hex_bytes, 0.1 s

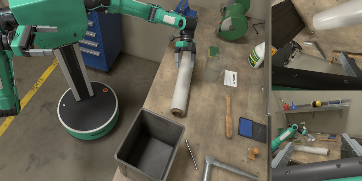R -298 495 555, 99 7 9, 9 -3 -100, 110. L 257 800 703, -2 70 -71, 80 44 41, 110. Camera 1046, 0 83 56, 100 0 0

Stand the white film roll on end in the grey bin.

8008008008008008000008BD8A47EF7C784597D000
